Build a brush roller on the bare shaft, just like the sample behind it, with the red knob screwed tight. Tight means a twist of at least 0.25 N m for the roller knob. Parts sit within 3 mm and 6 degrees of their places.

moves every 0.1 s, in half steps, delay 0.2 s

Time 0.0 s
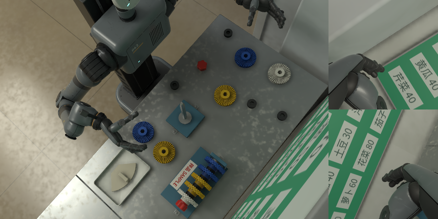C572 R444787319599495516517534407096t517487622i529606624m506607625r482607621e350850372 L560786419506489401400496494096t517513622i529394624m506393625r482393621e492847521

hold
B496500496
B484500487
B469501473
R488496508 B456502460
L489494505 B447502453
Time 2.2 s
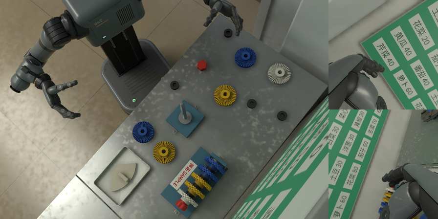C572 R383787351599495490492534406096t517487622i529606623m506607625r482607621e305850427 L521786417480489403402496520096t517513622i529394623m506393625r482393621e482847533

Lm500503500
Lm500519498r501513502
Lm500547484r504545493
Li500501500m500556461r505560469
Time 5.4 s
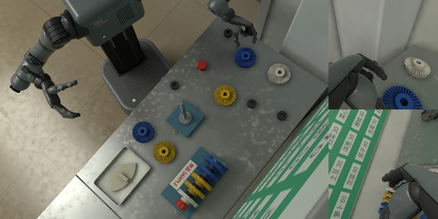C572 R383787351599495490492534406096t517487622i529606623m506607625r482607621e305850427 L552867442513573432404491473037t517490624i527417625m506456575r487460567e476839544

L501504487
L501512469
L500528455502498501500
L502542449500496500500
L502540462
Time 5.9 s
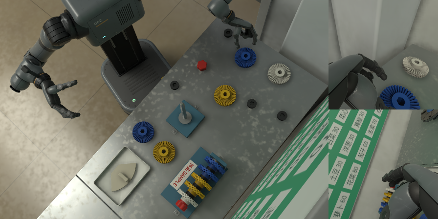C572 R383787351599495490492534406096t517487622i529606624m506607625r482607621e305850427 L552870436513573433404491473037t517490624i527417625m506456575r487460567e479842540

L499530483
L498516499
hold
hold
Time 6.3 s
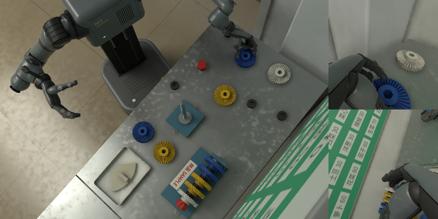C572 R383787351599495490492534406096t517487622i529606624m506607625r482607621e305850427 L552876431514573433405491471037t517490624i527417625m506456575r487460567e480846536

hold
Lt500496500i500504500
L500500497t499490500i499510500
Lt500488500i499512500
Lt500490500i499512500
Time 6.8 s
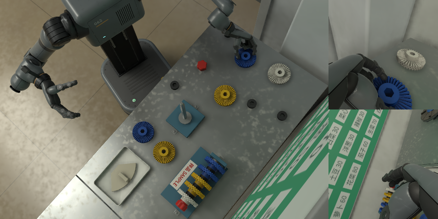C572 R383787351599495490492534406096t517487622i529606624m506607625r482607621e305850427 L552877431514573433405491471035t517489624i527419625m506456575r487460567e480846536

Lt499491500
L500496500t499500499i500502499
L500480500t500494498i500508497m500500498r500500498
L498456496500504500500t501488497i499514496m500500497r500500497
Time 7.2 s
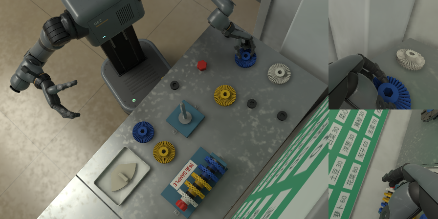C572 R383787351599495490492534406096t517487622i529606623m506607625r482607621e305850427 L552876430513573433405491471023t517482624i526429625m506456575r487460567e480846536

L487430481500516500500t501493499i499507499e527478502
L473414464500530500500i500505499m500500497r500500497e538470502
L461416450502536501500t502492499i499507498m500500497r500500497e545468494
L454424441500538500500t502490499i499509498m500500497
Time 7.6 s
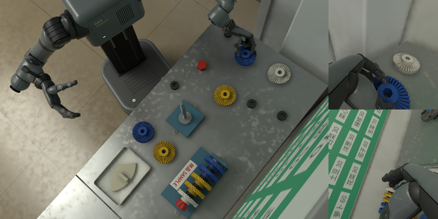C572 R383787351599495490492534406096t517487622i529606624m506607625r482607621e305850427 L550865428508573432403491479022t516482623i526430625m506456572r487460564e485841536

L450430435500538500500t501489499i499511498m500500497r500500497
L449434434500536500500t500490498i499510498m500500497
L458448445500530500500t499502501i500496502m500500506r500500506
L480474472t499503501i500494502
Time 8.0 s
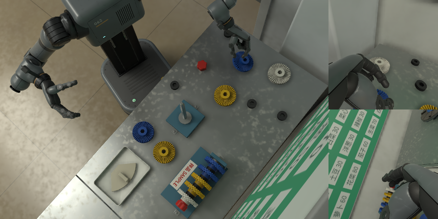C572 R383787351599495490492534406096t517487622i529606624m506607625r482607621e305850427 L537847413487573433401491510003t518469622i524443622m506456568r487459560e496835531

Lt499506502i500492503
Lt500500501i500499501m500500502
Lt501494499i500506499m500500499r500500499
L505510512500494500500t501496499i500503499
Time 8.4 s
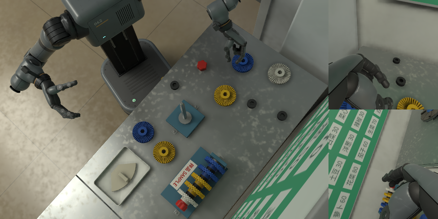C572 R383787351599495490492534406096t517487622i529606623m506607625r482607621e305850427 L535843409483573434402491516010t517473623i525436625m506456574r487460567e499833529

L512524529500486500500t500508500i501491500m500500499
L522540551500476500500t499519501i502479501m500500501r500500501
L530554566500468500500t499520501i502480501
L533562574500462500500
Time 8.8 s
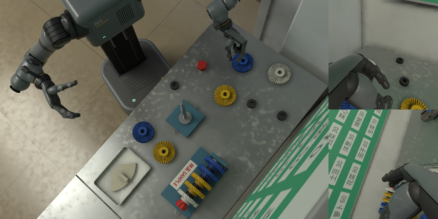C572 R383787351599495490492534406096t517487622i529606624m506607625r482607621e305850427 L537847414487573433401491509012t517473623i525434624m506456573r487460565e494835533

L535562573500462500500t500506500m500500501e438526531
L530552563500468500500
L522540548500476500500
L513524527500486500500
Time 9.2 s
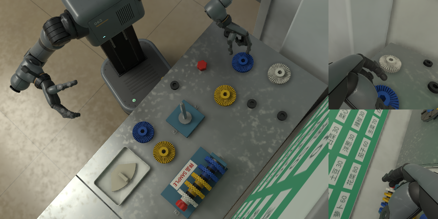C572 R383787351599495490492534406096t517487622i529606623m506607625r482607621e305850427 L545861431507573432402491480037t516490624i527418625m506456575r487460567e482839540

hold
hold
hold
hold
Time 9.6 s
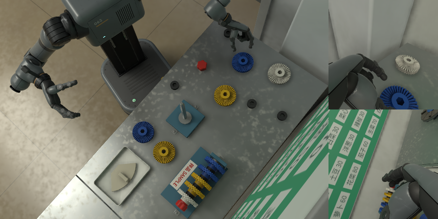C572 R383787351599495490492534406096t517487622i529606623m506607625r482607621e305850427 L547864434511573432404491474037t517490624i527418625m506456575r487460567e479840541

L502512483500498500500
L505526467500496500500
L506544460500494500500
L506554460500494500500
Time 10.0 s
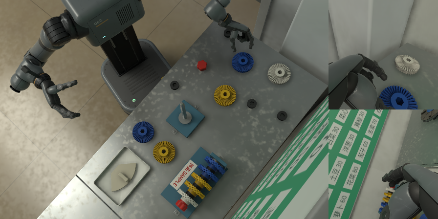C572 R383787351599495490492534406096t517487622i529606624m506607625r482607621e305850427 L547867431512573432404491473037t517490624i527418625m506456575r487460567e481842538

L502544473500496500500
L501528490
L500514500
hold
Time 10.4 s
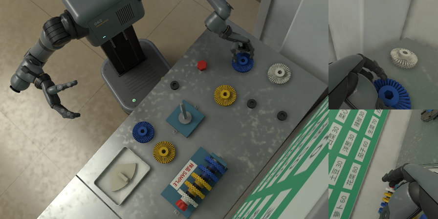C572 R383787351599495490492534406096t517487622i529606623m506607625r482607621e305850427 L548876425514573433405491470037t517490624i527418625m506456575r487460567e482847532

hold
hold
Lt500493500i500506500
Lt500487500i499511500
Li499512500
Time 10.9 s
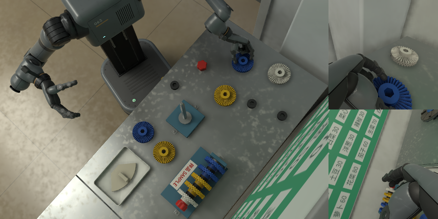C572 R383787351599495490492534406096t517487622i529606624m506607625r482607621e305850427 L548877425514573433405491470036t517489624i527419625m506456575r487460567e482847533

L501502498t499490500i499512500
Lt499501500i500501500
L501498498t499496499i499506499m500500499r500500499
L498482499t500489497i499512496m500500497r500500497e500502497
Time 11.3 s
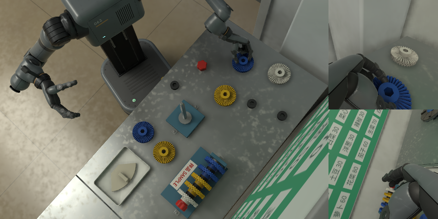C572 R383787351599495490492534406096t517487622i529606624m506607625r482607621e305850427 L548876425514573433405491470023t518482624i526428626m506456575r487460567e482847532

L497460495501502498500t501486497i499513496
L489434485500514500500t501492499i499507498m500500497r500500497
L477416475500526500500t502493499i500505499m500500497r500500497
L465414461500530500500t502492499i499507499m500500497r500500497e538472496
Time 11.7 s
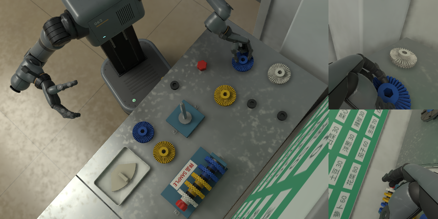C572 R383787351599495490492534406096t517487622i529606623m506607625r482607621e305850427 L547869423511573433404491474022t516481623i526429624m506456572r487460564e485845532

L457422452500532500500t502490498i499509498m500500497r500500497e539480483
L452428445500532500500t502488498i499511497m500500497r500500497e542482476
L449432442500532500500t502486498i499513497m500500497e545482470
L448434441500532500500t503485497i499515496m500500497r500499498e546482463
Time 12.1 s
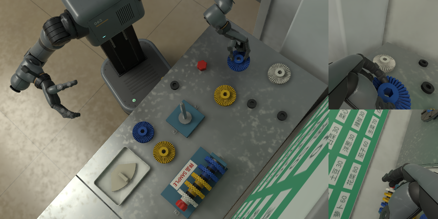C572 R383787351599495490492534406096t517487622i529606624m506607625r482607621e306850427 L538851414495573432400491497022t517481623i526429624m506456568r487459560e494840530

L448434441499532502500m500500497r500499498e545482457
L448432441499534502500t503483497i499517496e546480450
L449434442500534500500m500499498r500499499e546480444
L449434442500532500500e544480440
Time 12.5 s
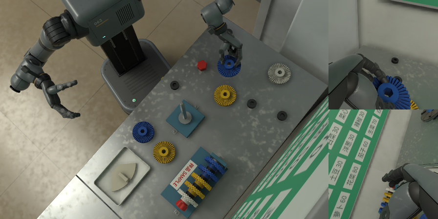C572 R383787351599495490492534406096t517487622i529606624m506607625r482607621e306850427 L527838402481573434402491518022t517481623i526429624m506456565r487459557e504836520

L448434441499532502500e541480432
L448434441499532502500e538478427
L446436440500532500500e533480423
L443440437498532499500e526480416
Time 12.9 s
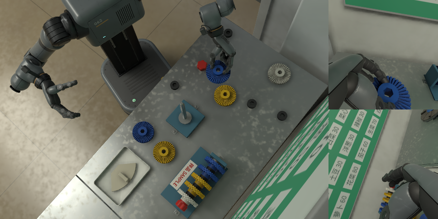C572 R383787351599495490492534406096t517487622i529606624m506607625r482607621e305850427 L514822388464573442411491544022t517481623i526430625m506455563r487458557e513831505

L445450439497528500500e517484417
L453472448499520502500
L465490461500512500500
L480496480
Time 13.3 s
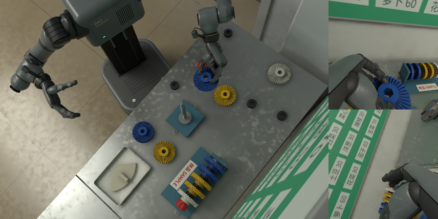C572 R383787351599495490492534406096t517487622i529606623m506607625r482607621e305850427 L503812377454573450421491560022t517481623i526430625m506455563r487458557e517827488

hold
L502500501499500502500
L502500501t503488498i499511497r500499499
L498500499t503492499i499507498
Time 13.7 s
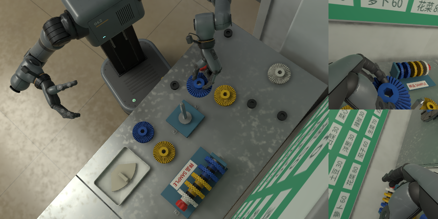C572 R383787351599495490492534406096t517487622i529606623m506607625r482607621e305850427 L499812373452573452423491563022t517481623i526430625m506455563r487458557e518826485

L486500488
L471498475i499508499
L455498461r500500501
L443500450e495498439
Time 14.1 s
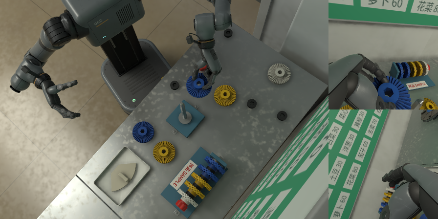C572 R383787351599495490492534406096t517487622i529606624m506607625r482607621e305850427 L496812371451573452423491563023t518481623i526429625m506455563r486457556e518826482

L440502447e489500434
L444502451500502500500
L461506466t501491499i499509498
L479512482t501492499i499508498
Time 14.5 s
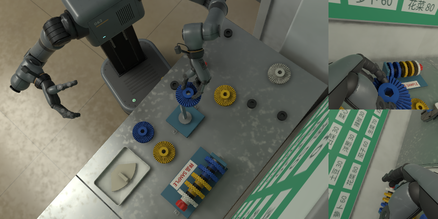C572 R383787351599495490492534406096t517487622i529606624m506607625r482607621e305850427 L485812361451573452423491564023t518481623i526429625m506455563r486457557e516825469

L492510493
hold
hold
hold
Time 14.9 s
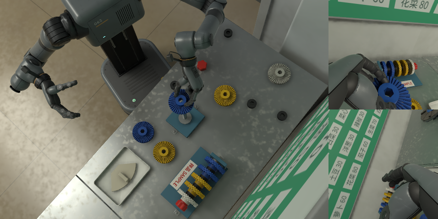C572 R383787351599495490492534406096t517487622i529606624m506607625r482607621e305850427 L481814357451573452424491564023t518482624i526429625m506455563r486457557e515826466

L502500501
L502502501
L500506500
L500510500
L499512502
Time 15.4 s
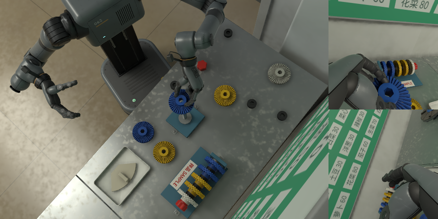C572 R383787351599495490492534406096t517487622i529606623m506607625r482607621e305850427 L481815357451573452424491564023t518482624i526429625m506455563r486457557e515826467

L499512502
L500510500
L500510500
L500510500
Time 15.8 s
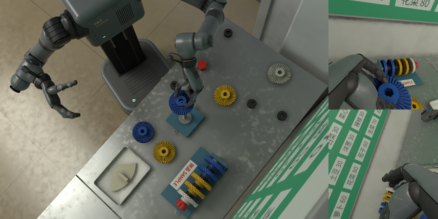C572 R383787351599495490492534406096t517487622i529606624m506607625r482607621e305850427 L481817357451573452424491564023t518482624i526429625m506455563r486457557e515827468

L500510500
L502510501
L500512503
L499512502
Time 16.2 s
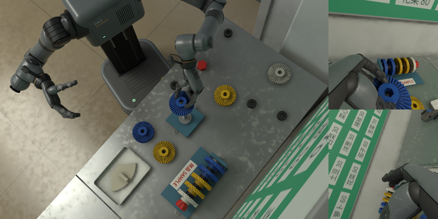C572 R383787351599495490492534406096t517487622i529606623m506607625r482607621e305850427 L481820357451573452424491564023t518482624i526429625m506455563r486457557e515828469

L500510500
L500510500
L500508500
hold
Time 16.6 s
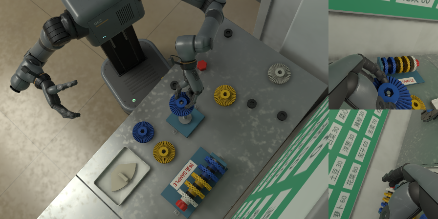C572 R383787351599495490492534406096t517487622i529606624m506607625r482607621e305850427 L481822357451573452424491564023t518482624i526429625m506455563r486457557e514829470

hold
L500524500e493516508
L500552500e490528518
L500578500e486534528
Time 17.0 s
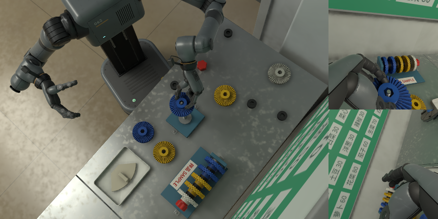C572 R383787351599495490492534406096t517487622i529606623m506607625r482607621e305850427 L481826357451573452424491564023t518482624i526429625m506455563r486457557e514830471

L499592502e484536534
L499598502e482536532
L499600502e481534531
L500600500t500490499i499510498e481532528
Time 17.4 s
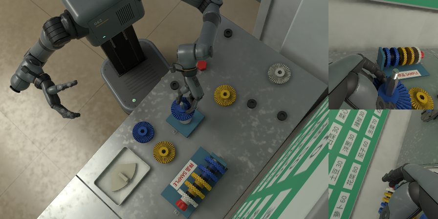C572 R383787351599495490492534406096t517487622i529606624m506607625r482607621e305850427 L481846357451573452424491564023t518482624i526429625m506455563r486457557e510838477

L500596500t500492499i499508498e479530524
L499582502t501490499i499510498
L499564502t502491499i499509498
L500540500
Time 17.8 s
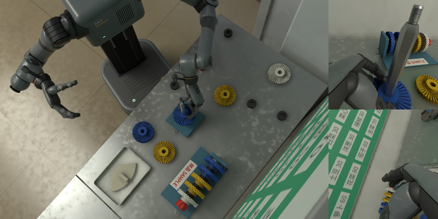C572 R383787351599495490492534406096t517487622i529606624m506607625r482607621e306850427 L481864357451573452424491564023t517481624i526429625m506455563r486457557e506844482

L500522500t502492499i499508498
hold
L499502502
hold
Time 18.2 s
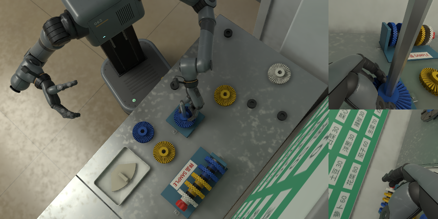C572 R383787351599495490492534406096t517487622i529606623m506607625r482607621e306850427 L481870357451573452424491564023t518481624i526429625m506455563r486457557e505846483

Li499510498
Lt500493499i499508499
Lt500498500i500503500
L499502502t500501500i500499500
Lt500502500i500499500
L496500502t500502500i500499500
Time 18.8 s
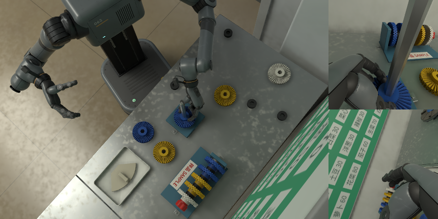C572 R383787351599495490492534406096t517487622i529606623m506607625r482607621e306850427 L481870357451573452424491564024t518481624i526428625m506455563r486457557e505846483

L497494503t499503500i500498500
L502484504t499506500i500495500m500500502r500501501
L517468517t499507500i501491499m500501505r500501505
L534460535m500500506r500501505
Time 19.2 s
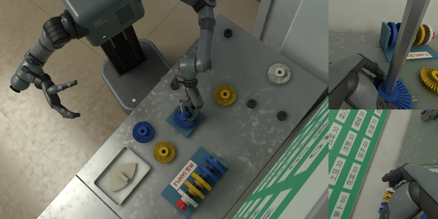C572 R383787351599495490492534406096t517487622i529606623m506607625r482607621e306850427 L481869358451573452424491564028t518484624i526424625m506455563r486457557e506845484

L541464557501506498500t499503500i500496500m500500506r500501505e521474558
L535476573501512498500m500500506r500501505
L513492583501514498500m500501505r500501504
L490506587501516498500i500501500r500501503
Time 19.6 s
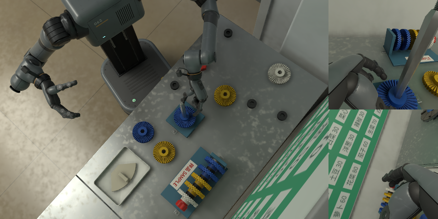C572 R383787351599495490492534406096t517487622i529606623m506607625r482607621e305850427 L488861369450574454426491567038t517490624i527416625m506456571r487459563e510839495

L473516588503518497500
L466520584503518497500e490468579
L463524582501518498500
L464522578501516498500
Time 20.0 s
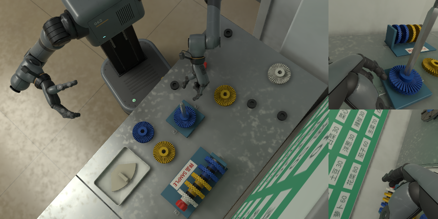C572 R383787351599495490492534406096t517487622i529606624m506607625r482607621e306850427 L485863386447575461433492574037t517490624i527417625m506456574r487460566e509832513

L470518562503512500500
L479512543503510500500
L489506522
hold
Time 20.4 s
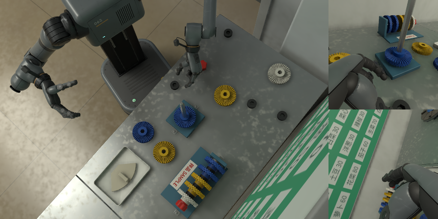C572 R383787351599495490492534406096t517487622i529606624m506607625r482607621e306850427 L478868401444576467441492581037t517490624i527417625m506456574r487460566e507824525

hold
hold
L488514489
L476528482
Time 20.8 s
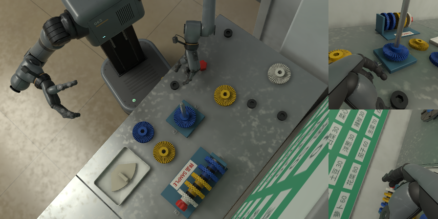C572 R383787351599495490492534406096t517487622i529606624m506607625r482607621e306850427 L477868403444577468443492581037t517490624i527417625m506456574r487460566e507823526

L469544478
L469554478
L479546484
L492528493
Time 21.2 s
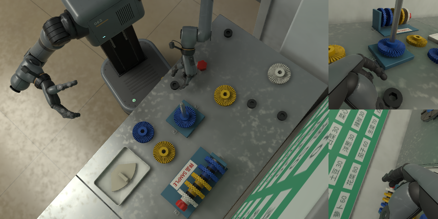C572 R383787351599495490492534406096t517487622i529606624m506607625r482607621e305850427 L471877399444577469443491581037t517490624i527417625m506456574r487460566e505833521

L499514502
hold
hold
hold
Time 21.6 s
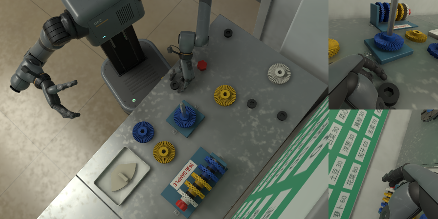C572 R383787351599495490492534406096t517487622i529606624m506607625r482607621e306850427 L470881398444576468443492581037t518490624i527417625m506456574r487460566e504835520

L500502500t499496500i499506500
Lt499490500i499511500
Li499512500
L500502500t499490500i499512500
Lt499491500i500505500
L501500498t499500499
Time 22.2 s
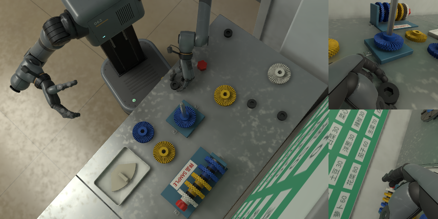C572 R383787351599495490492534406096t517487622i529606624m506607625r482607621e306850427 L470881398444576469443491581025t518484624i526429625m506456574r487460566e504835520

L501480498498498499500t499493499i499508498m500500499r500500499e497502503
L501454496t500487497i499515495m500500497r500500497
L502426489500492500500t501490498i499511497
L506404478500484500500t502494499i500505499m500500497r500500497
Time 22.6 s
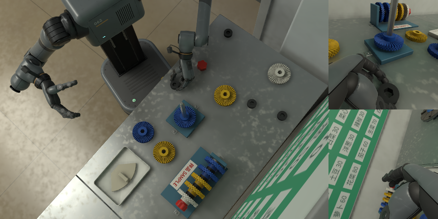C572 R383787351599495490492534406096t517487622i529606623m506607625r482607621e305850427 L470876397444576468442492581023t516483624i525431625m506456573r487460565e504835520

L509398468500482500500t503493499i500505499m500500497r500500497
L510400461500482500500t502491499i499507498m500500497r500500497e521508439
L511400454500482500500t502490499i499510498m500500497r500500497e525508423
L512402452500482500500t502488499i499512497m500500497r500500497e527500412
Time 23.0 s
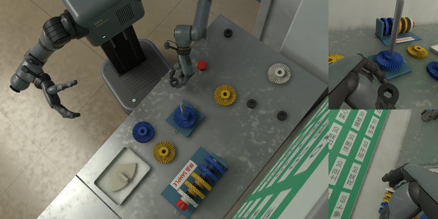C572 R383787351599495490492534406096t517487622i529606623m506607625r482607621e305850427 L472858392448576462434492574023t517483623i526431625m506456570r487460562e508835511

L514402451500482500500t502486498i499513496m500500497e528488405
L514402451500480500500t502485498i499515496m500500497r500499498e524480399
L514404448500482500500e520472398
L516410442500482500500i499514496m500499498r500499499e516464397
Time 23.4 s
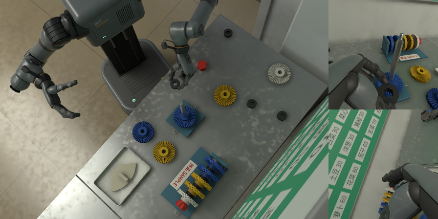C572 R383787351599495490492534406096t517487622i529606624m506607625r482607621e305850427 L474836382453576455424491564023t517483623i525431625m506456566r487460559e514833491

L518428428498482499500t503487498i499512497r500499499e507462397
L521448418498482499500t503486498i499513496r500499499e498468405
L519476426500486500500t504485498i499514496r500499499
L515498444500492500500
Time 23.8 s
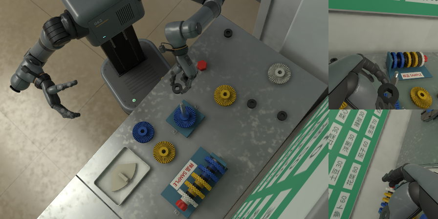C572 R383787351599495490492534406096t517487622i529606624m506607625r482607621e305850427 L478818367460576449416492553023t517483623i525431625m506455564r487458557e516826469

L509504471
hold
Lt502487498i499512497
Lt501493499i499507498
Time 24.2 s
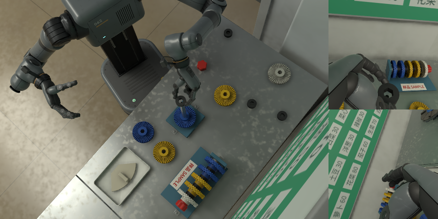C572 R383787351599495490492534406096t517487622i529606623m506607625r482607621e305850427 L481817357463577447413491549023t518483624i525432625m506455564r486457556e515824463

L500502500t502495500i500505499
L500506500500496500500
L502510501500494500500
L500510503500496500500t501490499i499509499
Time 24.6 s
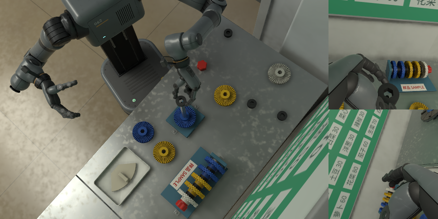C572 R383787351599495490492534406096t517487622i529606623m506607625r482607621e305850427 L481818357464576447412492548024t518484624i526431625m506455564r486457556e515824463

L499510502
L500510500
L500512500
L500512500
